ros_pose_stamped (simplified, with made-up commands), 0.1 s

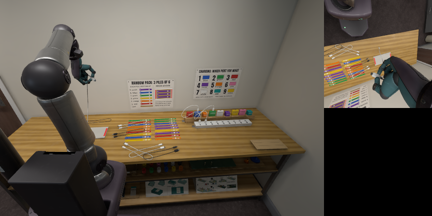R 426 97 541, 62 -44 -65, -37 57 -74, 2, tips 18 35 106, 18 58 108, 6 45 63, -10 42 56, -22 42 51. Base. Camera -338 -287 823, 85 2 -52, 2 -100 0
pose: {position: {x: 0.4263, y: 0.0966, z: 0.5410}, orientation: {x: -0.313, y: 0.853, z: -0.345, w: 0.237}}
gripper: {position: 0.0016}
thumb: {thumb_x: 0.0184, thumb_y: 0.0349, thumb_z: 0.1063}
index: {index_x: 0.0184, index_y: 0.0585, index_z: 0.1081}
middle: {middle_x: 0.0063, middle_y: 0.0446, middle_z: 0.0626}
ring: {ring_x: -0.0104, ring_y: 0.0422, ring_z: 0.0563}
little: {little_x: -0.0219, little_y: 0.0417, little_z: 0.0512}
base: {forward: 0.0000, left: 0.0000, turn_left: 0.000}

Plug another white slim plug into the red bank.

pose: {position: {x: 0.4267, y: 0.0974, z: 0.5408}, orientation: {x: -0.313, y: 0.853, z: -0.345, w: 0.237}}
gripper: {position: 0.0000}
thumb: {thumb_x: 0.0203, thumb_y: 0.0529, thumb_z: 0.0952}
index: {index_x: 0.0222, index_y: 0.0407, index_z: 0.0963}
middle: {middle_x: 0.0063, middle_y: 0.0446, middle_z: 0.0625}
ring: {ring_x: -0.0106, ring_y: 0.0424, ring_z: 0.0560}
little: {little_x: -0.0214, little_y: 0.0413, little_z: 0.0512}
base: {forward: 0.0045, left: -0.0630, turn_left: -0.001}
